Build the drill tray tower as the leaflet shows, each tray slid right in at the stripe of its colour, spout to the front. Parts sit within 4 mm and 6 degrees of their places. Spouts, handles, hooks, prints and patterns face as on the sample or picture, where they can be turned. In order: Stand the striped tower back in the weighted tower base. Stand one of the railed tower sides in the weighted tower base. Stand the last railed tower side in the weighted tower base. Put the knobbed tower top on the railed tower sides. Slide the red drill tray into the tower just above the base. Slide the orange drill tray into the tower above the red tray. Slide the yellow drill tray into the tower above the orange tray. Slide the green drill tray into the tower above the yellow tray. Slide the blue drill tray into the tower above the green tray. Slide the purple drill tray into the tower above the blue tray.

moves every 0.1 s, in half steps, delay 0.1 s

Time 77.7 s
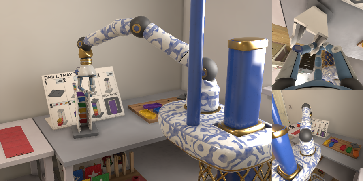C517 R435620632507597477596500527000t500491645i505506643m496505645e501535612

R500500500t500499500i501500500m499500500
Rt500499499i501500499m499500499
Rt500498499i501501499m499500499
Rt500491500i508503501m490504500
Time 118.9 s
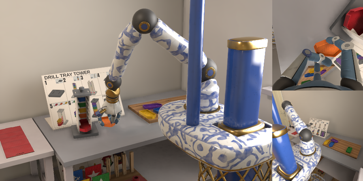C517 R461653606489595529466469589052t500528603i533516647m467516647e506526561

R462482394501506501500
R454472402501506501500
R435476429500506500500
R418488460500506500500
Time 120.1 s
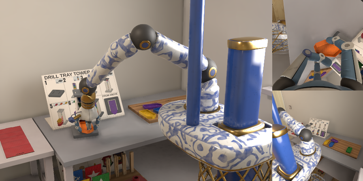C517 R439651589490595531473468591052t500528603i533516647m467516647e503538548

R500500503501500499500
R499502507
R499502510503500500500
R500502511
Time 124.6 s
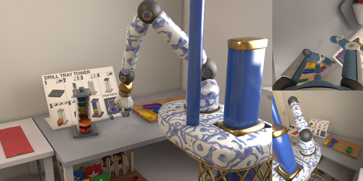C517 R478650625487596527458470586066t500528603i541524647m459524647e510517583

R584508580500496497500
R584508580499496499500
R584506580
R586506578500496500500
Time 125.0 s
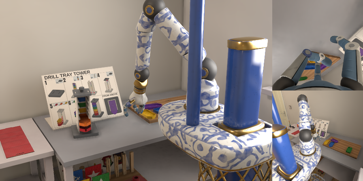C517 R498653644487596525455472585066t500528603i541524647m459524647e520514610

R583506575500496500500
R575508567499498499500
R561506555499498499500
R534502531
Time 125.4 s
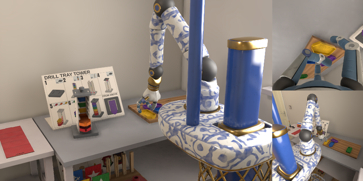C517 R514654658487596524453472584066t500528603i541524647m459524647e532515626

R511500511
R501500501
hold
R500502500
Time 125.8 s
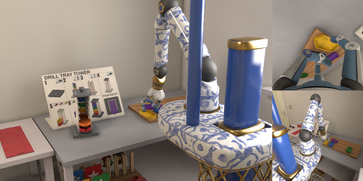C517 R517654661487596524452473583066t500528603i541524647m459524647e533515627

R497520500
R496538499
R497544500
R500536500
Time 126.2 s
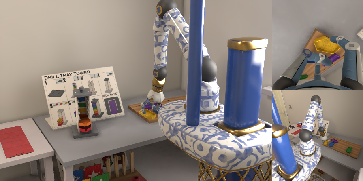C517 R517660661487596524452473584066t500528603i541524647m459524647e529520631

R500520500
hold
hold
hold
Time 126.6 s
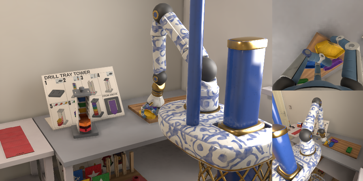C517 R517663661487596524452473583066t500528603i541524647m459524647e527522632

Ri492495500m508495500
Ri488493500m511493500
Rm510494500
Rm507496500
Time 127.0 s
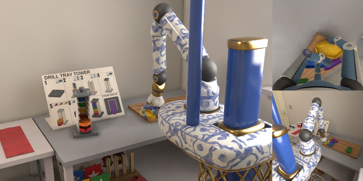C517 R517663661487596524452472583055t500528603i534519647m466519647e527522632

Ri490496499m510496499
Ri486495498m515495498
Ri482494496m518494496
Ri479495495m521494495
Ri478496494m522495494
Ri477498494m523497494
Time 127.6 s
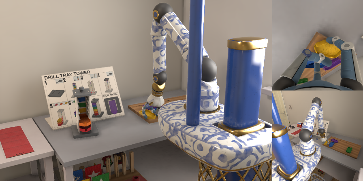C517 R516663661487596524452472583052t500528603i533517648m467517648e527522632

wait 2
R500474497
R496448493
R475440472500502500500
R452450446500506500500
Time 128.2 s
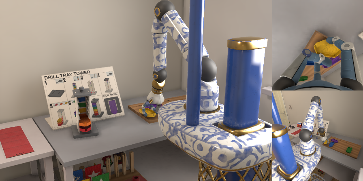C517 R516656660487596524452472584052t500528603i533517648m467517648e530515625

R433464426500506500500
R427474418501506501500
R426478416501506501500
R424478415501508501500
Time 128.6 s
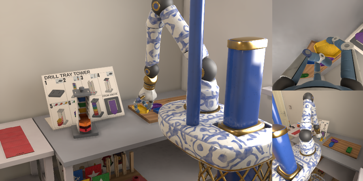C517 R502649645487596526456471585053t500528603i533517648m467517648e522511604

R423478413501506501500
R423478413503506500500
R424478412501506499500
R423478413501506501500
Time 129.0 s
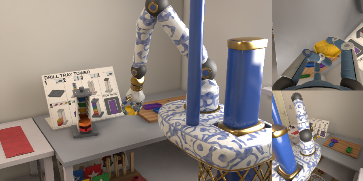C517 R488645629488595527460470587052t500528603i533517648m467517648e517511585

R423480413501506501500
R423480413501506501500
R424482412501504501500
R426486413501504501500
